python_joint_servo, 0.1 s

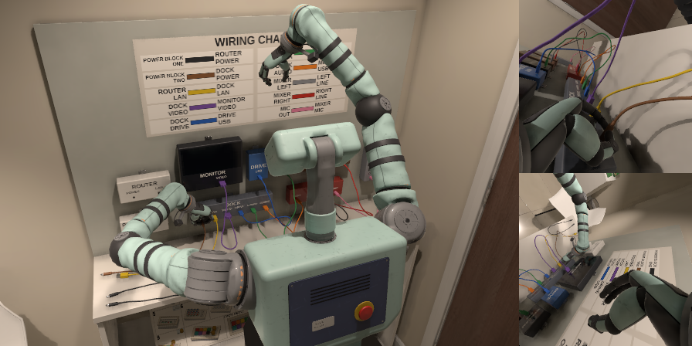R joints 141 42 -63 48 143 -121 2, 525 -81 620, 45 -30 -84, 28 94 -19, 31, tips 13 17 105, 17 61 105, 4 61 105. L joints 69 51 -55 77 115 -64 -48, 618 156 90, 32 0 -95, -2 100 0, 0, tips 16 -31 90, 16 -47 92, 5 -38 53. Torso joints 206. Base. Camera -511 346 921, 82 -30 -48, -34 -94 1
right.servo_j([2.457, 0.741, -1.098, 0.845, 2.491, -2.118, 0.036])
right.gripper.move(0.031)
right.move_thumb(0.013, 0.017, 0.105)
right.move_index(0.017, 0.061, 0.105)
right.move_middle(0.004, 0.061, 0.105)
left.servo_j([1.202, 0.891, -0.951, 1.351, 2.010, -1.119, -0.843])
left.gripper.move(0.000)
left.move_thumb(0.016, -0.031, 0.090)
left.move_index(0.016, -0.047, 0.092)
left.move_middle(0.005, -0.038, 0.053)
torso.move(0.206)
base.move(0.000, 0.000, 0.000)

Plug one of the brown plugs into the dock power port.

right.servo_j([2.456, 0.742, -1.098, 0.845, 2.490, -2.118, 0.035])
right.move_thumb(0.013, 0.017, 0.104)
right.move_index(0.018, 0.061, 0.106)
left.servo_j([1.202, 0.894, -0.944, 1.353, 2.011, -1.119, -0.857])
left.move_thumb(0.016, -0.037, 0.087)
left.move_index(0.017, -0.038, 0.086)
